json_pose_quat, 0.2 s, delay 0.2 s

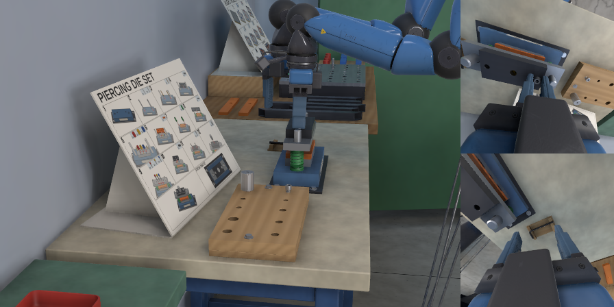R 520 -160 133, 0 -1 -100, 88 -47 0, 70. L 490 44 138, 2 0 -100, 5 100 0, 18. Base. Camera 579 1573 513, 4 -96 -28, -100 -4 -1
{"right": {"position": [0.520, -0.160, 0.133], "rotation": [0.002, 0.858, 0.514, -0.002], "gripper": 0.070}, "left": {"position": [0.490, 0.044, 0.138], "rotation": [0.011, 0.023, 1.000, 0.000], "gripper": 0.018}, "base": [0.000, 0.000, 0.000]}

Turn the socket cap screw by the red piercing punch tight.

{"left": {"position": [0.490, 0.045, 0.138], "rotation": [0.010, -0.422, 0.907, 0.005]}}
